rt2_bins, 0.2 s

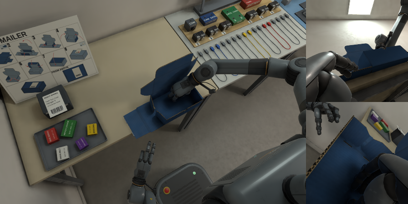R 520 -77 869, 10 1 -100, 10 99 2, 17, tips 17 31 123, 25 64 124, 6 66 124, -13 40 66. L 366 163 773, 70 -66 -26, -20 17 -97, 96, tips 18 11 122, 29 -107 123, 6 -105 125, -13 -40 67. Base. Camera 213 315 1791, 34 -26 -90, -49 -87 7

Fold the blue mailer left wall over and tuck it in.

0 128 128 128 128 128 128 199 128 128 128 128 128 128 128 128 128 128 128 128 128 128 128 128 128 128 0 128 128 128 128 128 128 128 128 128 128 128 128 128 128 128
